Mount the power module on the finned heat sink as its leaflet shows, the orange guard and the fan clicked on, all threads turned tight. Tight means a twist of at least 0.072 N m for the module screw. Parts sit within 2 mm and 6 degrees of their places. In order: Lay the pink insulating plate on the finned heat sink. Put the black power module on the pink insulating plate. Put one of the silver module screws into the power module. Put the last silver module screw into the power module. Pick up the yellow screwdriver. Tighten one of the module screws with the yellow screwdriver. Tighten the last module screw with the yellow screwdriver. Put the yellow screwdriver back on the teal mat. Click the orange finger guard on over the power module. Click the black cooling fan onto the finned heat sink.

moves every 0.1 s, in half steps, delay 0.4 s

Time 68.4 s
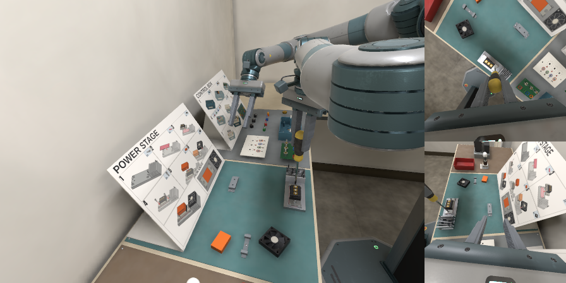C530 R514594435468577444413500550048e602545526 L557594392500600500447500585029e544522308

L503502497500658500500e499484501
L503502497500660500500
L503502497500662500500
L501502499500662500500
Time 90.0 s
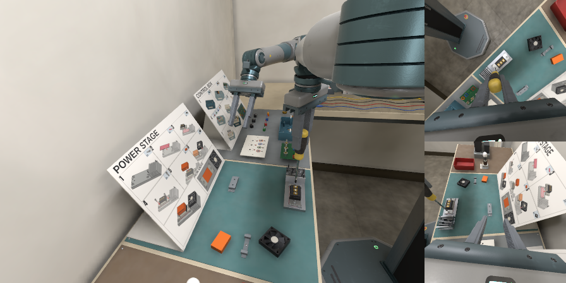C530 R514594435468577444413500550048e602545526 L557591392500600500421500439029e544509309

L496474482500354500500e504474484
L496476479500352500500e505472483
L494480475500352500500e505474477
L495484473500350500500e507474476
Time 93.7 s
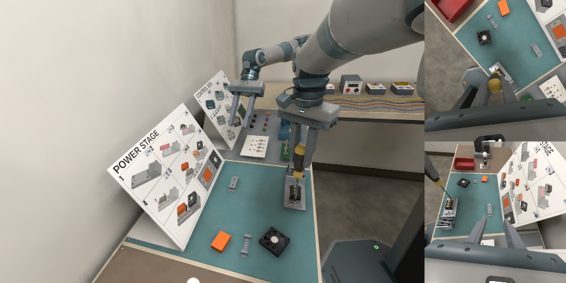C530 R514594435468577444413500550048e602545526 L551594373500600500437500578029e548493295

L500504497500662500500
L501504499500662500500
L501504499501662501500e499510499
L501504499501662501500
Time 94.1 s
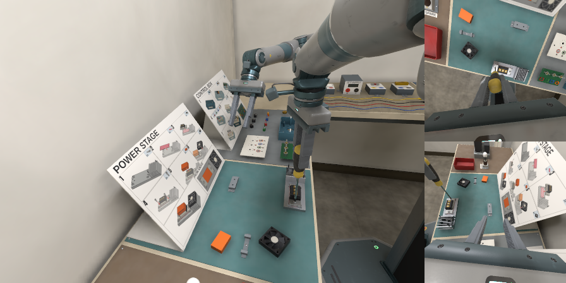C530 R514594435468577444413500550048e602546526 L551594373500600500504500600029e548494295

L500504497501662501500
L500504497500662500500e499510496
L500502497500662500500
L501502499500660500500
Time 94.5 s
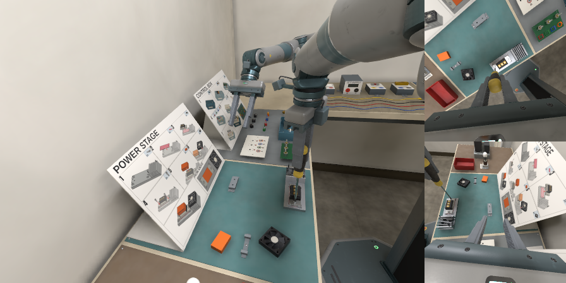C530 R514594435468577444413500550048e602546526 L551594373500600499577500563029e548495295

L501502499500660500500e499506499
L501502499500660500500
L501502499500662500500
L501502499500662500500e499508496
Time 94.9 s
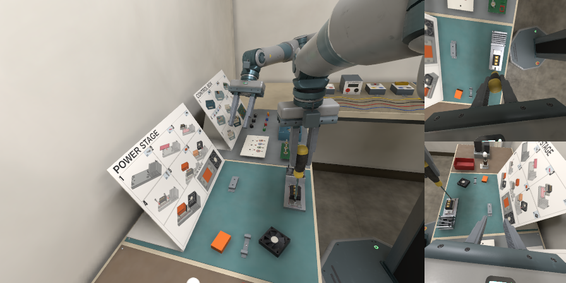C530 R514594435468577444413500550048e602546526 L551595373500600499599500483029e548496294

L501502499500662500500
L503502497500662500500
L503502497500662500500e499508496
L503502497500662500500
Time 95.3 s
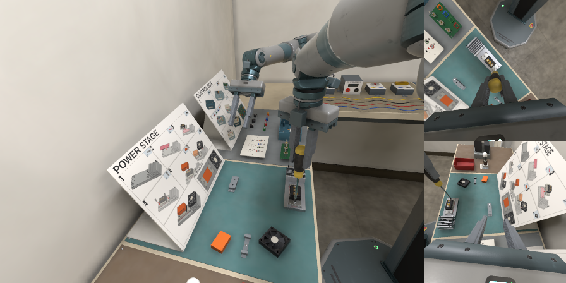C530 R514594435468577444413500550048e602546526 L551595373500600499562499421029e547497294

L503502497500656500500
L503502497500618500500e499506499
L500502497500572500500
hold
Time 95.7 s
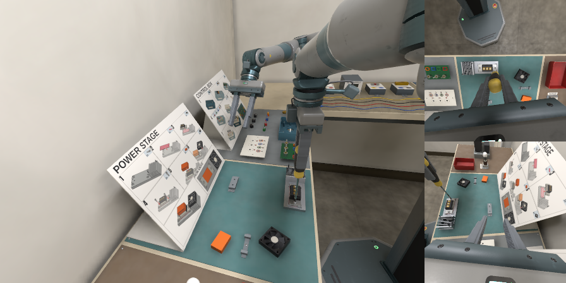C530 R514594435468577444413500550048e602546526 L551595373500600499471499404029e547498294

hold
hold
L503502497
hold
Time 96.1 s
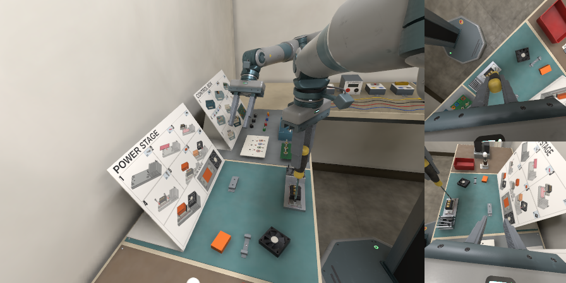C530 R514594435468577444413500550048e602545526 L551595373500600500417500444029e547499293

hold
L501496496500494500500
L501492496500484500500
L501490496500446500500
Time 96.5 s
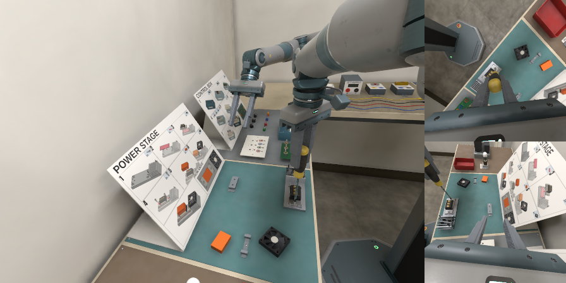C530 R514594435468577444413500550048e602545526 L551595373500600500414500449029e547499294

L503490497500404500500e501490501
L503494497500370500500e501490504
L503496500501352501500
L501498499501344501500
